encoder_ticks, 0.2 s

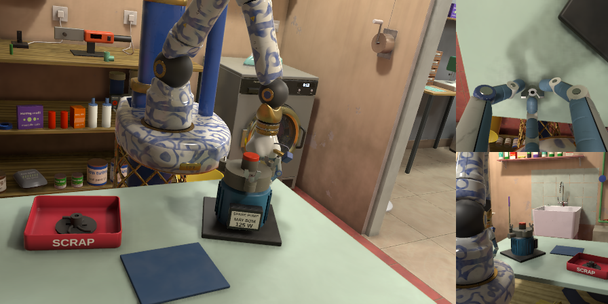R joints -32 24 4 133 -5 23 144, 328 197 15, 1 0 -100, -22 -98 0, 26, tips 0 -21 147, 18 10 146, -18 11 146. Torso joints 515. Base. Camera 1257 -263 486, -87 34 -35, 31 94 14
1679,2320,2097,3558,1992,2313,3683,26,0,-21,147,18,10,146,-18,11,146,515,0,0,2048

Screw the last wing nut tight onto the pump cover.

1679,2322,2098,3556,1990,2314,3680,26,0,-21,146,18,10,146,-18,11,147,515,0,0,2048
